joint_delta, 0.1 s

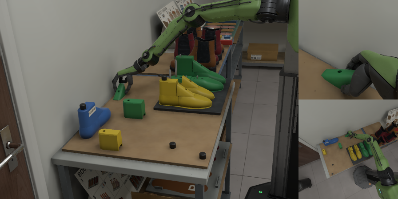R joints -56 82 53 -11 148, 216 -833 37, 22 -20 -96, 19 -95 24, 34, tips 15 22 124, 23 72 125, 6 72 125, -10 40 61. Torso joints 742. Base. Camera 1650 137 746, -79 -45 -41, -47 88 -7

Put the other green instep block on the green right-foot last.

R502499500499497486t503530490i498484496m499484495r500500497 B500500500
